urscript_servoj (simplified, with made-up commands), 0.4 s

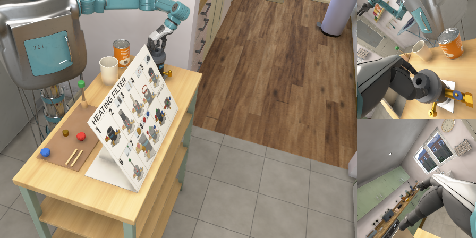R joints 48 70 19 118 -105 68 -82, 416 -378 525, 66 75 -6, 75 -65 14, 96, tips 15 -12 123, 21 106 124, 4 106 125. L joints 77 76 -59 83 122 -102 -81, 381 427 161, 0 -1 -100, 9 100 -1, 27, tips 16 -17 124, 16 -73 125, 7 -45 63. Torso joints 455. Base. Camera 1568 -367 1126, -55 45 -70, 57 82 8
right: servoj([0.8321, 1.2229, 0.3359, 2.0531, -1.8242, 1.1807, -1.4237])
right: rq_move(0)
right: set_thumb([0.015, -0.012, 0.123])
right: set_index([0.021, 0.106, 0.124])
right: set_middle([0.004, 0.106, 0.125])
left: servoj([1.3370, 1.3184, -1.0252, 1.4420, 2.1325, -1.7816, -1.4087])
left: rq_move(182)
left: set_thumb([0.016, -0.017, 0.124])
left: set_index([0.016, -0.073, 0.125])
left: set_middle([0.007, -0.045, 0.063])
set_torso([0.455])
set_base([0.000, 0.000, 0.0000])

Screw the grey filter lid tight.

right: servoj([0.8317, 1.2226, 0.3380, 2.0543, -1.8236, 1.1818, -1.4233])
left: servoj([1.3578, 1.2293, -1.0165, 1.3611, 2.0996, -1.9504, -1.5922])
left: rq_move(221)
left: set_thumb([0.017, -0.030, 0.122])
left: set_index([0.017, -0.061, 0.122])
left: set_middle([0.007, -0.044, 0.063])
